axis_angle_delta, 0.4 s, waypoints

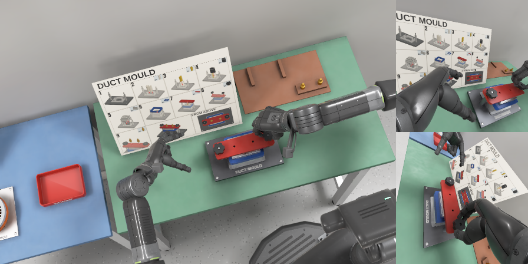R 431 -80 124, 1 -1 -100, 84 54 0, 26, tips 15 24 124, 23 65 125, 7 64 126, -10 43 56, -22 42 51. L 531 164 142, -26 -70 -67, -94 34 0, 96, tips 15 11 123, 24 -102 125, 6 -105 125, -10 -40 66, -21 -39 59. Base. Camera 27 275 1641, 33 -12 -94, -56 -82 -10

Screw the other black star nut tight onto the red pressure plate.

right position: 0.1 -0.1 -0.1; rotation: -0.01 0.00 -1.00 32.2; gripper: 1.1; thumb: 0.1 1.8 -0.5; index: 0.0 -0.7 -0.1; middle: -0.1 -1.2 -0.5; ring: 0.0 0.0 0.0; little: 0.0 0.0 0.0
left position: 0.0 0.0 0.0; rotation: -0.95 -0.32 -0.01 0.1; gripper: 9.6; thumb: 0.0 0.0 0.1; index: -0.1 -0.1 -0.1; ring: 0.0 0.0 0.0; little: 0.0 0.0 0.0
base: 0.0 0.0 0.0
